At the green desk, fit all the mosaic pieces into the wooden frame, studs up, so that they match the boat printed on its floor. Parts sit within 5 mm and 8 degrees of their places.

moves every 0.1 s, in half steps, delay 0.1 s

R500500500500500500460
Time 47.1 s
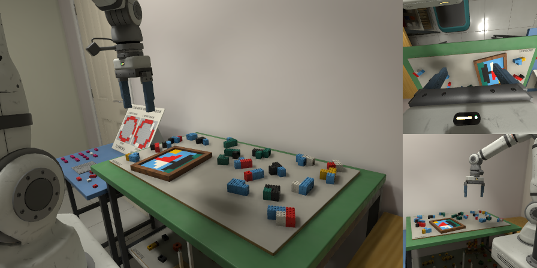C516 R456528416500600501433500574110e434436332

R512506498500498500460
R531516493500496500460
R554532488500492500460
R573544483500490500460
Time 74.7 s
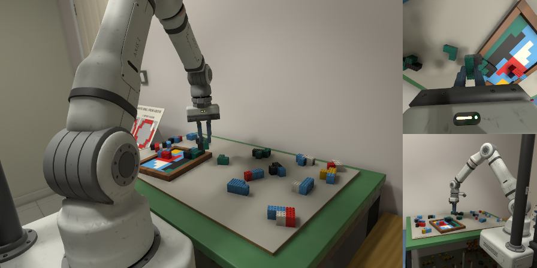C516 R496571467500600500400500500018e473454398

R444504478500570500500
R451510480500564500500
R462516484501550502500
R476520489501534502500
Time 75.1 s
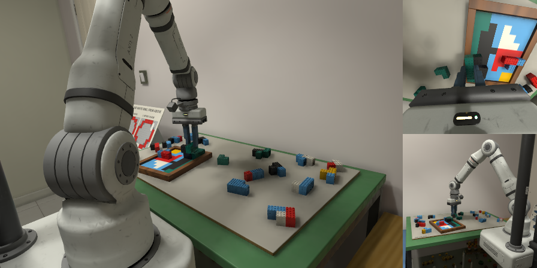C516 R484572462501600500412500548018e467451395

R488514494498518501500
hold
R500500500500500500500
hold
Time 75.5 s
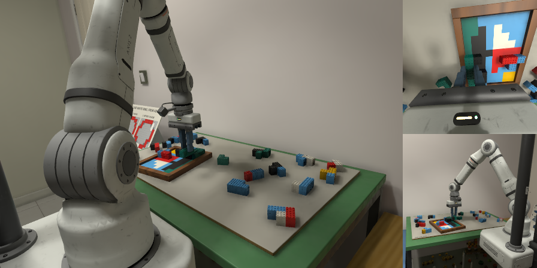C516 R481575461500600500421500561018e466451396

hold
hold
R500504500
R500508500
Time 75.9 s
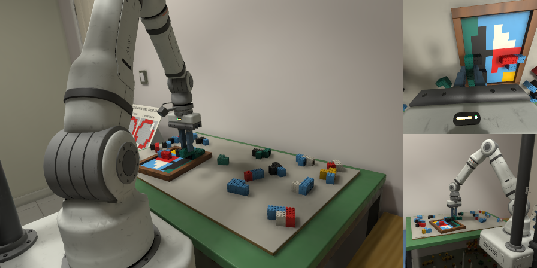C516 R481575461500600501421500561018e466451396

R500512500
R500512500
R502510499
R502512499
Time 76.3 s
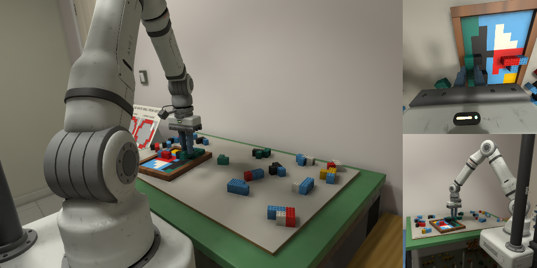C516 R481577461500600500421500561018e467452397

R500512500
R500512500
R500510500
R500512500
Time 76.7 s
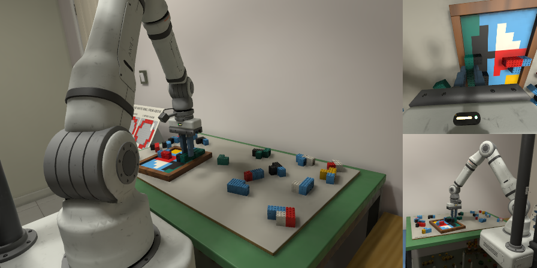C516 R481580461500600500421500561018e467453399

R500512500
R500512500500500500510
R500506500500500500505
hold
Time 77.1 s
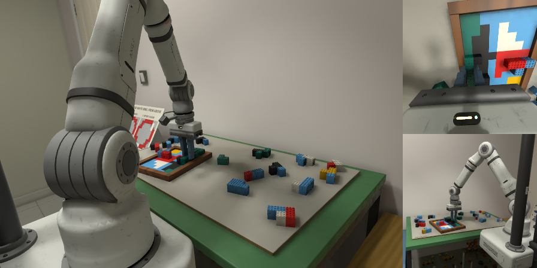C516 R481582461500600501421500561020e467454400

R500500500
hold
hold
hold
R500480500
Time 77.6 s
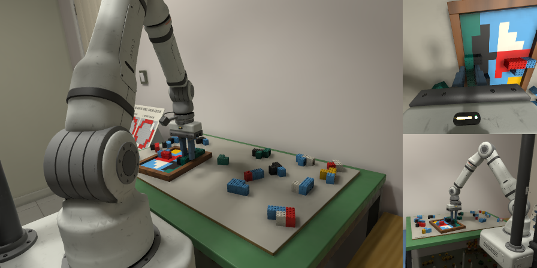C516 R481582461500600501421500561023e468454401

R504462499
R522458503
R546470507500498500540
R576482511500496500540
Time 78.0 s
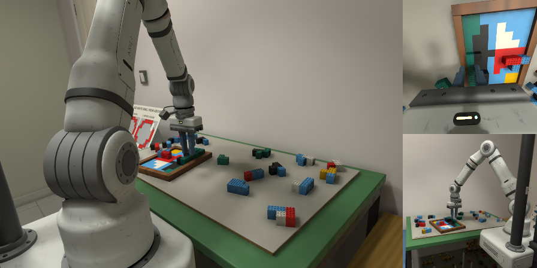C516 R483577461500600501421500561023e467452397

R597488512500496500540
R608494513500494500540
R612498515500494500536
R613500517500494500500
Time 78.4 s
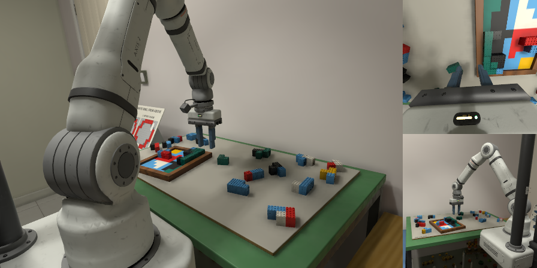C516 R498574463500600501419499559038e476454398

R613500517
R612500515500496497500
R609502515500494497500
R607506515499494498500
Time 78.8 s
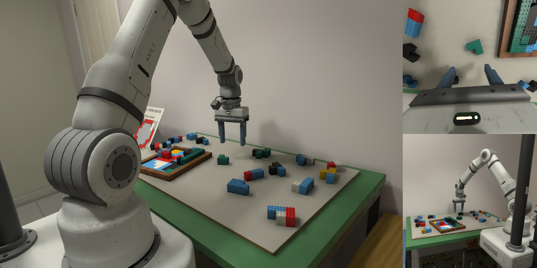C516 R521574466499600501417499556069e487460401

R598512514500496500500
R574518510500496500500
R548522505
R522514503
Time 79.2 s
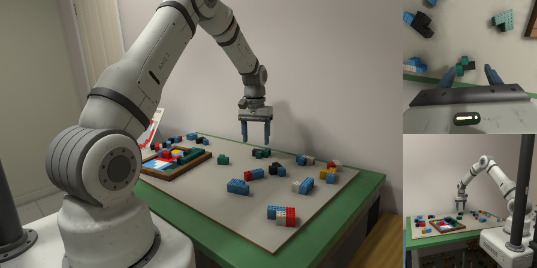C516 R544576469499600500415500552069e498469405

R507506502
hold
hold
R500500500
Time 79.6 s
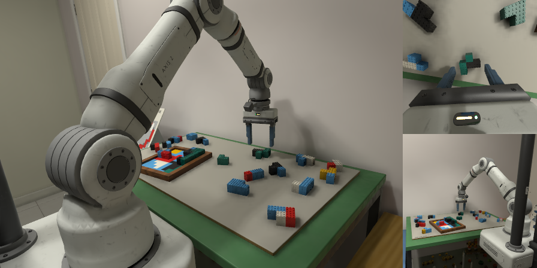C516 R547578470500600500415500552069e500471406

R500502500
R500514500
R499528498502498499500
R499532498
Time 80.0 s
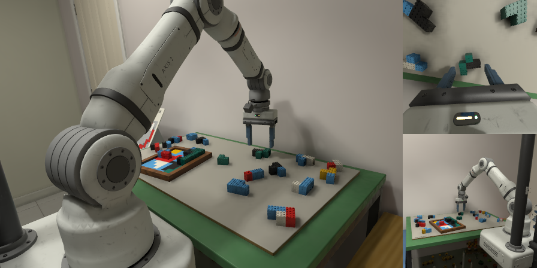C516 R547580470500600500415500552069e500471406

R500526500
R500516500
R500508500
hold
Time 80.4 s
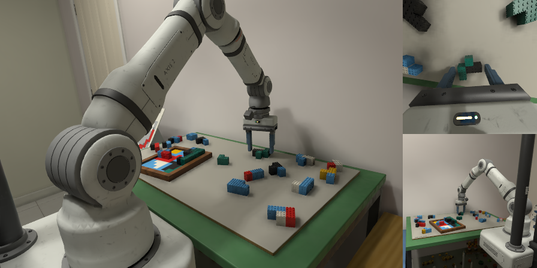C516 R547585470501600501414500551069e501473407

R499500498500500500480
hold
R500500500
hold
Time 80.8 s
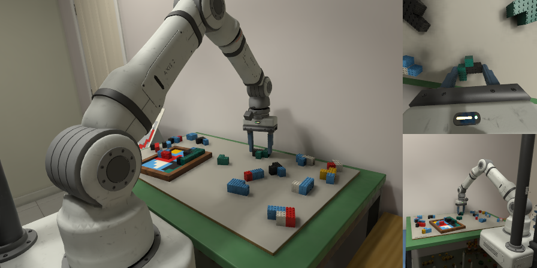C516 R547585470501600501414500551057e501474408

R500496500
R500476500
R496452498500500500490
R477440493500502500500
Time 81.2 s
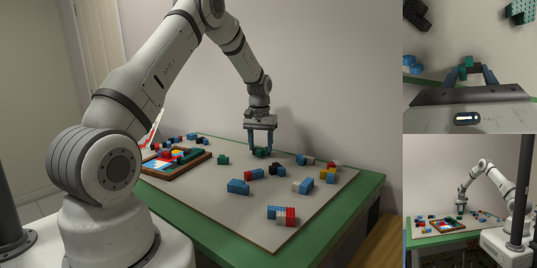C516 R547582470501600501414500551057e501473407

R452444487
R422458483500504500500
R400472477498504501500
R388484475498504501500
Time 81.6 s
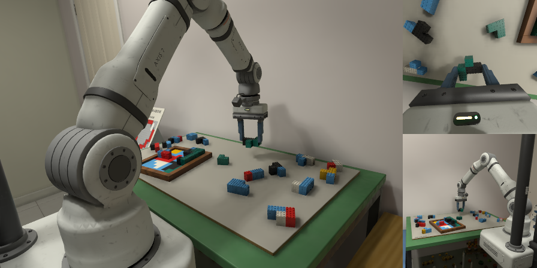C516 R535572467501600501415500553057e494464402

R385494474498504501500
R386498473500506500500
R385500472
R385498472501504502500
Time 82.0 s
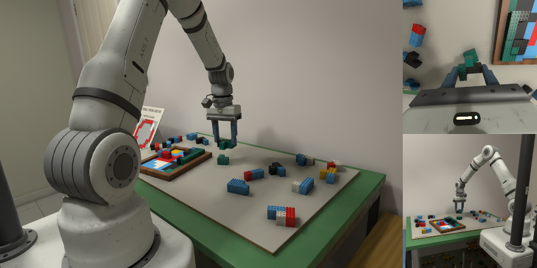C516 R512571462501600501417500556057e481455397

R384498473500504503500
R385500474498506501500
R386502473498506501500
R392504474
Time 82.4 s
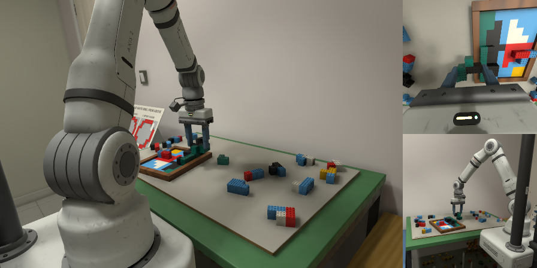C516 R488571457501600501419500559057e470449392

R402508476501504502500
R425516483
R450520489
R475514494498502501500
